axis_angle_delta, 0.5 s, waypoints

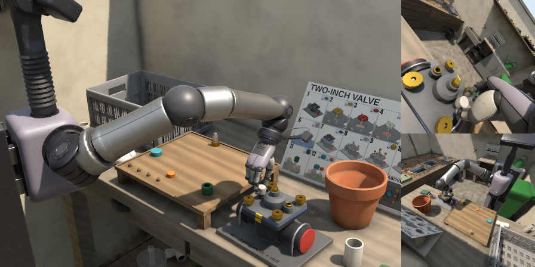R 472 -330 136, 1 0 -100, -95 -31 -1, 14, tips 13 20 104, 13 58 105, 6 37 62, -8 34 55. Base. Camera -179 -1133 768, 47 78 -42, 85 -53 -4

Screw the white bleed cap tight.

gripper: 0.0; thumb: 0.2 2.6 -0.9; index: 0.4 -2.8 -1.0; middle: 0.0 0.0 -0.3; ring: 0.0 0.0 -0.2
base: 0.0 0.0 0.0
